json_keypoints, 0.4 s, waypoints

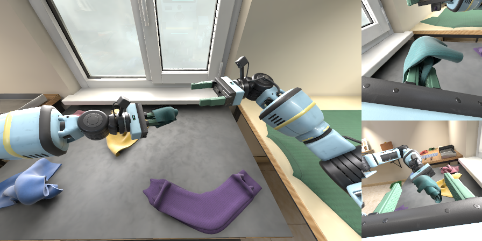R 583 -58 409, -18 98 -1, 98 18 -1, 90. L 572 60 315, 42 -88 -23, -87 -32 -38, 11. Base. Head 0 43. Camera 241 0 609, 73 0 -68, 0 -100 0
{"right": {"points": [604.8, -176.1, 409.9, 528.9, -68.2, 409.5, 636.8, -48.1, 408.8]}, "left": {"points": [521.3, 165.5, 342.7, 558.8, 55.4, 309.2, 585.7, 65.4, 320.9]}, "base": [0.0, 0.0, 0.000], "head": [-0.001, 0.750]}

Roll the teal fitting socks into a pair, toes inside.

{"right": {"points": [604.7, -175.9, 409.9, 528.8, -68.0, 409.5, 636.7, -47.8, 408.8]}, "left": {"points": [521.0, 165.2, 339.3, 560.0, 54.0, 312.9, 584.1, 65.0, 315.6]}, "base": [-0.1, 0.0, 0.000]}
